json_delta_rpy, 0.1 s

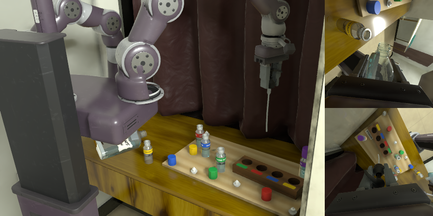R 359 -483 340, -1 1 -100, -81 58 1, 30. L 195 -50 120, -56 -61 -56, -31 -48 82, 56. Base. Camera -734 -704 770, 79 44 -42, 46 -88 -6

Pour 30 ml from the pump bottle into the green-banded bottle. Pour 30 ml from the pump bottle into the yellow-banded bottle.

{"right": {"grip": 0.25}, "left": {"position": {"x": -0.4, "y": 1.8, "z": -2.6}, "rotation": {"roll": 0.2, "pitch": 0.2, "yaw": 0.5}, "grip": 0.49}}
